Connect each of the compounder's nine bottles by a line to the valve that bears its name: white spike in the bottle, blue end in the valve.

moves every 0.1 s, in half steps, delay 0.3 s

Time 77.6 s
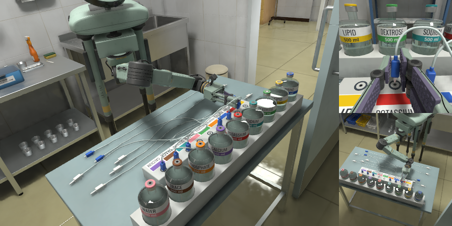C532 R555640487567508426426500433014e460593473

R502464529524514502500
R510458535531516501500
R518458539534516502500
R525462542534516502500
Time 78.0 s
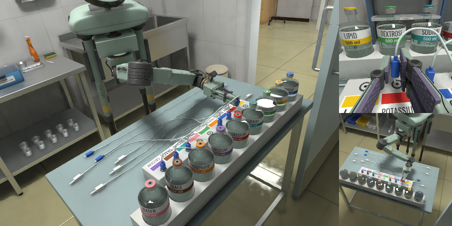C532 R554637489564514424423505436014e460592473

R527468542534516502500
R529472544533516500500
R531478544533516500500
R533484546533516500500e548492536
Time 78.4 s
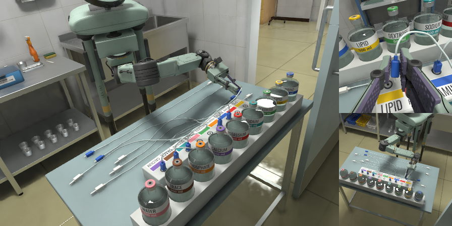C532 R558629498554535423416518449014e466594476

R533492546533516500500e542476541
R531496547533518500500e545488541
R529506548531520501500e543488543
R527514548531520501500e539490541
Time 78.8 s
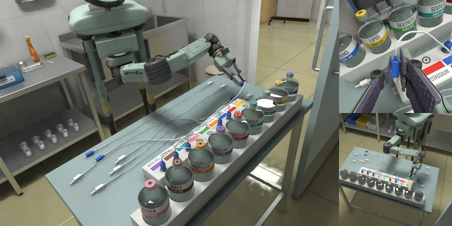C532 R565625507545553428410528465014e477595482

R523518550530522500500e539498541
R519524551528524501500e536498540
R513532550528526504500e536504540
R509534548526526505500e531502537
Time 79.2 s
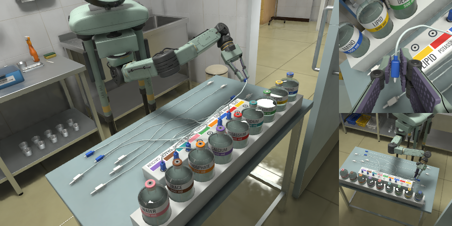C532 R571626518534570437407533486014e486592492

R504540548525526506500e530504535
R499542548525528506500e524498534
R492546549523530507500e522502531
R488546547522530509500e520510525
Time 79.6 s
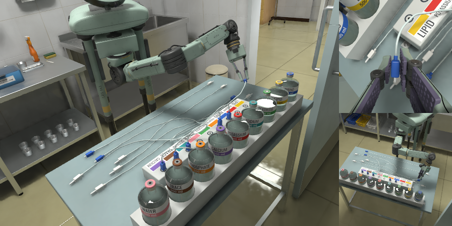C532 R574633528520582447405530511014e493592500

R485546547520530510500e518510524
R483548543521532511500e519516521
R481546540521530511500e514522512
R477546538520530510500e509518505
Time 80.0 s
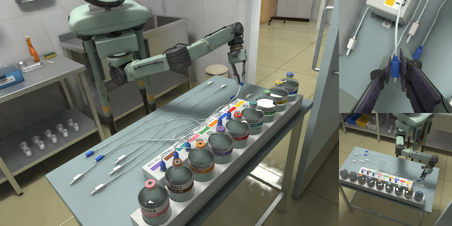C532 R572643538505591458409521536014e498593507

R478542534517526509500e505510504
R484536525515522509500e503512500
R488530514512518506500
R493522508508512504500
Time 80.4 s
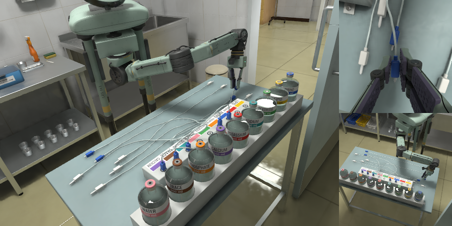C532 R567653547490595472418508557014e501597510

R496512505504506502500
R500504503503502500500
R500500500
hold
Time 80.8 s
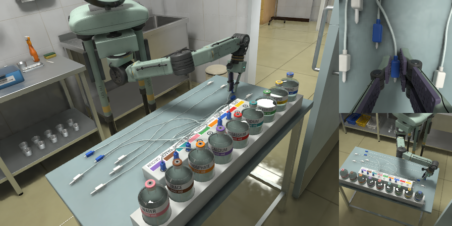C532 R565659550483597481426500567014e502600510

R500500500500500500512
hold
hold
hold
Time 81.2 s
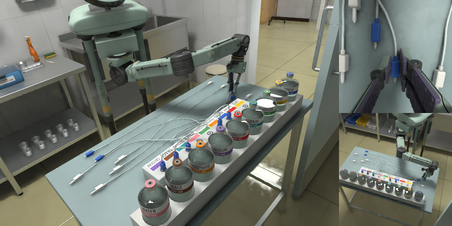C532 R565659550483597482426499567014e502600509

hold
hold
R500500500502500499500
R500502500510500490500
